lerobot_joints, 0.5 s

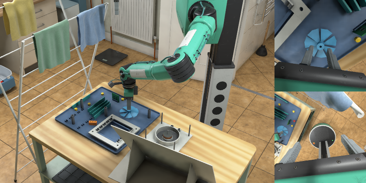R joints 108 25 -86 105 -71 97 -98, 499 -38 1297, 0 0 -100, 0 -100 0, 110. L joints 79 65 -113 116 70 -63 53, 450 344 915, 0 0 -100, -6 -100 0, 36. Torso joints 781. Base. Camera 503 1781 2018, -5 -82 -58, -100 6 1
{"right_j1.pos": 108.3, "right_j2.pos": 24.9, "right_j3.pos": -86.4, "right_j4.pos": 104.9, "right_j5.pos": -71.0, "right_j6.pos": 96.5, "right_j7.pos": -98.4, "right_grip.pos": 100, "left_j1.pos": 79.5, "left_j2.pos": 65.3, "left_j3.pos": -113.3, "left_j4.pos": 115.9, "left_j5.pos": 69.8, "left_j6.pos": -62.8, "left_j7.pos": 52.8, "left_grip.pos": 33, "t1.pos": 780.7, "forward.pos": 0.0, "left.pos": 0.0, "turn_left.pos": 0.0}

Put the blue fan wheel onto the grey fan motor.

{"right_j1.pos": 108.3, "right_j2.pos": 24.9, "right_j3.pos": -86.4, "right_j4.pos": 104.8, "right_j5.pos": -71.0, "right_j6.pos": 96.5, "right_j7.pos": -98.4, "right_grip.pos": 100, "left_j1.pos": 78.9, "left_j2.pos": 65.1, "left_j3.pos": -113.3, "left_j4.pos": 115.5, "left_j5.pos": 69.3, "left_j6.pos": -62.1, "left_j7.pos": 52.8, "left_grip.pos": 33, "t1.pos": 780.6, "forward.pos": 0.0, "left.pos": 0.1, "turn_left.pos": 0.0}
